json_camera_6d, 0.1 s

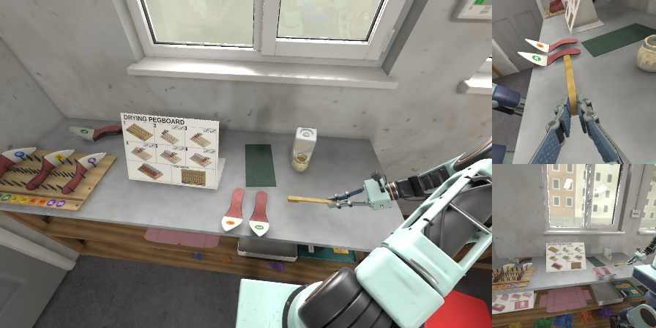R 340 149 785, -82 29 49, 13 -75 65, 13. Base. Head 6 49. Camera 756, 0 -66 -75
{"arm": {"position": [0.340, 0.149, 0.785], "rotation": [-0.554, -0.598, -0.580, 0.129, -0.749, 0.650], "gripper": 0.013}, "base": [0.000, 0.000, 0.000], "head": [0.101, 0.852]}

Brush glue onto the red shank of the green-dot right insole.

{"arm": {"position": [0.340, 0.149, 0.785], "rotation": [-0.554, -0.598, -0.580, 0.129, -0.749, 0.650], "gripper": 0.009}, "base": [0.000, 0.001, 0.000], "head": [0.098, 0.850]}
